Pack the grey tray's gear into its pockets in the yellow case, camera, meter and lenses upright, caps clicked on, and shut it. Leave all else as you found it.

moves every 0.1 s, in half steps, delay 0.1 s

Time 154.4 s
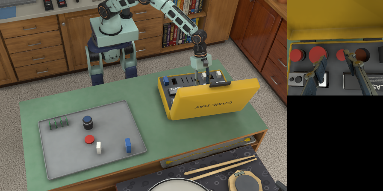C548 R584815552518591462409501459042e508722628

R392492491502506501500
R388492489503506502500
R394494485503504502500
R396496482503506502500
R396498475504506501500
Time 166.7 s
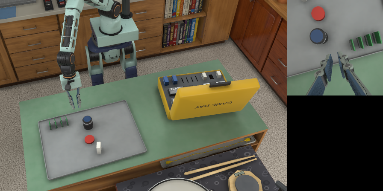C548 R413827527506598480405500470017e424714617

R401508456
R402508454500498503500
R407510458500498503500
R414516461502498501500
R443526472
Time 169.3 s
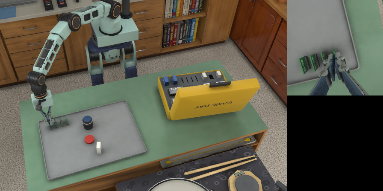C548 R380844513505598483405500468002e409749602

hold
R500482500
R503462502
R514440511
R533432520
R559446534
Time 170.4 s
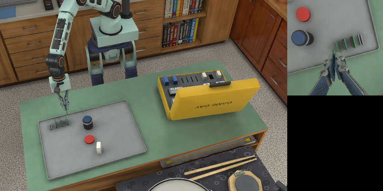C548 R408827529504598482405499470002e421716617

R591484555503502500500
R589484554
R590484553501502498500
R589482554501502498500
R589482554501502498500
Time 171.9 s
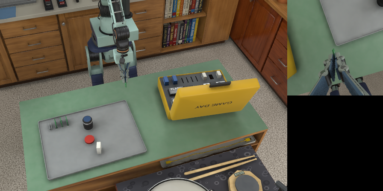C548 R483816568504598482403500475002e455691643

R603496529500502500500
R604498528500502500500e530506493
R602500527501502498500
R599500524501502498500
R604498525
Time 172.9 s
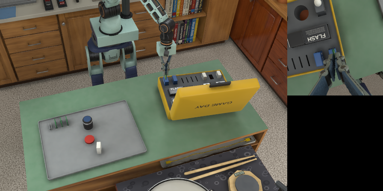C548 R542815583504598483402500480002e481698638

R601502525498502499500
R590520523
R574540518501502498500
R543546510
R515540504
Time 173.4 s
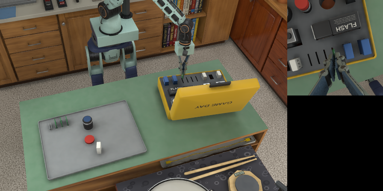C548 R564822588503599483402500482002e496707634

R502522501
R498506499498500499500
hold
hold
R500504500
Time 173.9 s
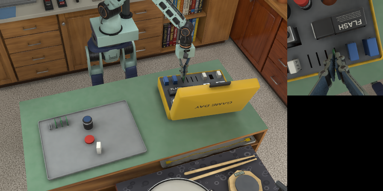C548 R564825589504598482402501482002e496707634

R500510500
R500516500e503510490
R500520500
R498522499
R500520500500500500500
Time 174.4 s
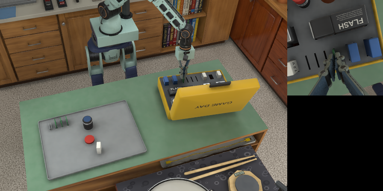C548 R564829588504598482402501482002e497709632

R499514502
hold
R500500500
hold
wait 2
R500500500500500500510
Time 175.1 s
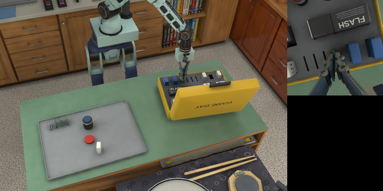C548 R564831589504598482402501482002e498710632

R500500500500500500508
hold
hold
R500490500
R500474500
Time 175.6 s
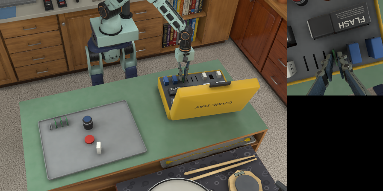C548 R564831589504598482402501482014e498710632

R489454494
R470440487502500501500
R444450478503498502504
R421480466
R405502457503498502500
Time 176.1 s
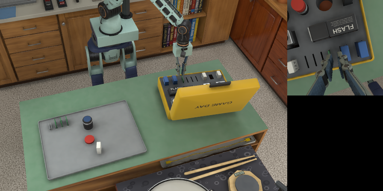C548 R558820586504598483402500481016e491704634

R402508457504498501500
R401506459
R401506459502498501500
R403506460503498502500
R404506458503498502500
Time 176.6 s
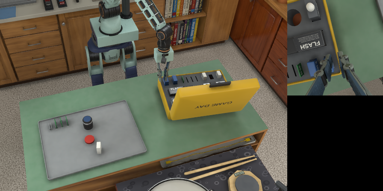C548 R531821574503599485402500479018e477700632

R404506458503498502500
R402506457503498502500e450500480
R403508460504498501500e450502480
R400508457e455504484
R404506458502498501500
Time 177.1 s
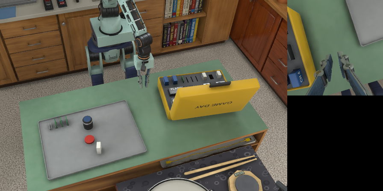C548 R503823563502599489403500477018e463699628

R402506457502496501500
R404508458503496502500
R401506459
R401506459502498501500
R403506460502498501500
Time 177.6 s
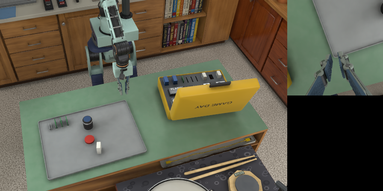C548 R476824551502600491403499475018e452702623

R402508457503498502500
R402508457
R402508457502498501500
R403506460502498501500
R402506457502498501500e451536476
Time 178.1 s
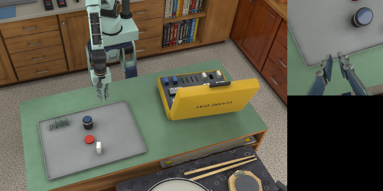C548 R449826540501600494404499472018e440708617

R401506456502498501500
R402508457502498501500
R404508458502498501500
R402508457502496501500
R400508457502498501500
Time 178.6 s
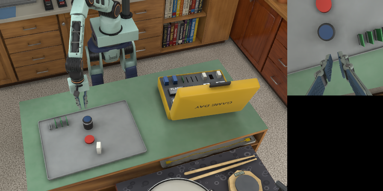C548 R419828527501600497405500470018e425724608

R404510458502498501500
R410512460502498501500
R428520469500498503500
R459530482
R486526492
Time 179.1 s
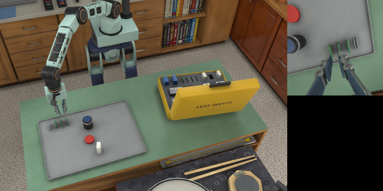C548 R396832518501600500405500468018e418743600

R496512495499500502500
hold
R500500500
hold
R502508501
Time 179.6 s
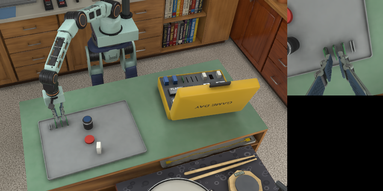C548 R395835517500600499405500468018e417744600

R500528500
R500542500499498502500
R501544498
R502532501
R500516500
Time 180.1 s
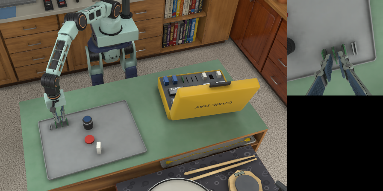C548 R395843517499600499406499467018e417747598

hold
hold
R500500500500500500482
R500500500
hold
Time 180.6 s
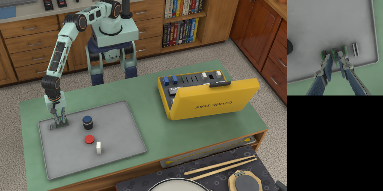C548 R395844517499600499406499467010e417747598

hold
hold
hold
hold
hold
R500482500
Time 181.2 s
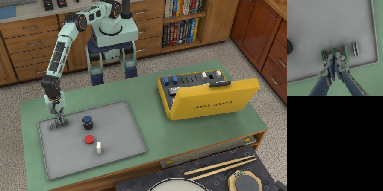C548 R395844517499600499406499467002e417747598

R503460502
R517440510
R536434522
R561448538501502498500e518422533
R582470551503504500500e522420537
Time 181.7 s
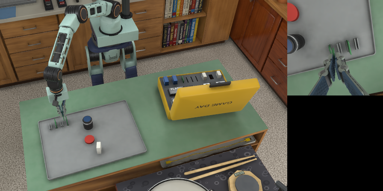C548 R403830522499600498405499468002e420732604

R589482554e531426536
R592482554501502498500
R591482555
R591482555501502498500
R589482554
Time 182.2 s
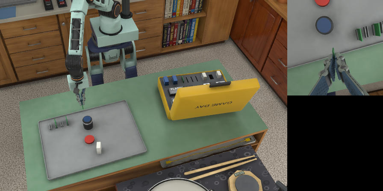C548 R426826535499600498405498470002e428716613

R591482555503502500500
R591482555503504500500
R594482555
R592484554501502498500
R590484553501502498500
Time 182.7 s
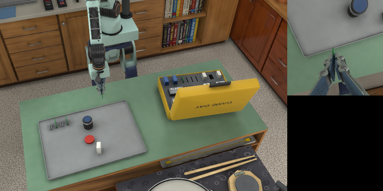C548 R454821552499600498404499472002e443702624

R593486549501502498500
R595486546501502498500
R596488545
R598490543503502500500
R597492540503504500500e529496512
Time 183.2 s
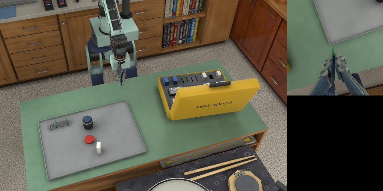C548 R478818564500600499403499474002e452697631

R600492537e528498509
R601494535500502500500e534500505
R602494531498502499500e536502499
R603496529500502497500
R602498527501502498500
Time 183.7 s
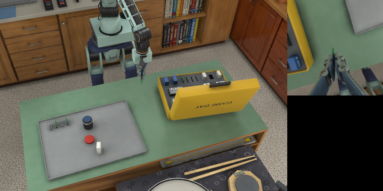C548 R509816574500600499403500477002e463697632

R604500525501502498500
R604500525500502500500
R605500526500504500500
R604500525
R605500523500502497500
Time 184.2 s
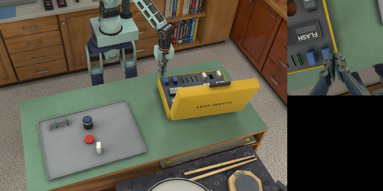C548 R537816581499600500402499479002e478702628

R605500523
R604500525498502499500
R601502525
R593520522500502497500
R577540517500502497500
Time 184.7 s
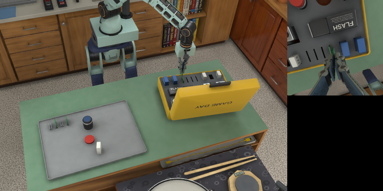C548 R563816587500600499402500481002e491710627

R546546509e534536485
R515540504
R500524500
hold
hold
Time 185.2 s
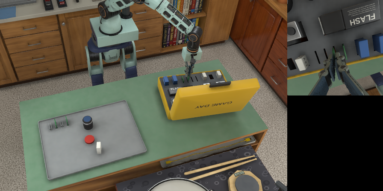C548 R572825589501600499402501482002e500718624

hold
R500504500
R500510500500500503500
R500518500
R500522500
R498524499
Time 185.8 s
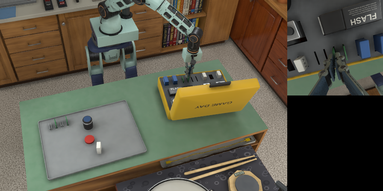C548 R572827589500600500402500482002e501719623

R498522499
R500512500
hold
hold
hold
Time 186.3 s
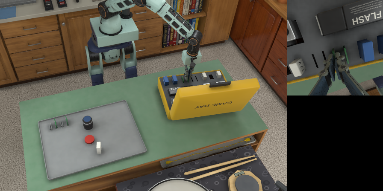C548 R572832589500600500402500482002e502721622

R498500499500500500510
R500500500500500500508
R500500500
hold
R500490500
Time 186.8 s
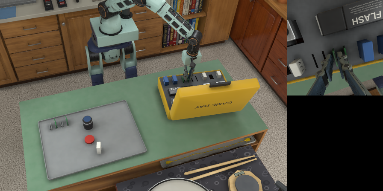C548 R571832589500600500402500482014e502720622

R500474500
R490454493
R472440484
R447452470500500500504
R425480457500498500500
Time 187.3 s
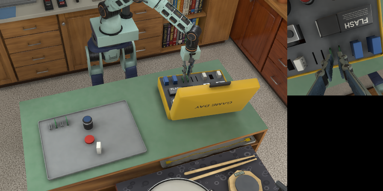C548 R565820586500600499402500482016e495714624

R411502449
R407506448502498501500
R407506448500498500500
R407506451500498500500e445488484
R404506451502498501500
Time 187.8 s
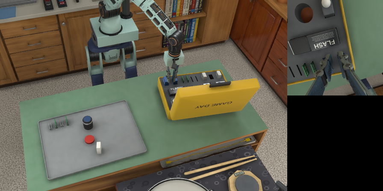C548 R543821573500600499402500480018e484709622

R405506454502496501500
R404506455
R402506457500498500500
R402506457
R403506460499498502500
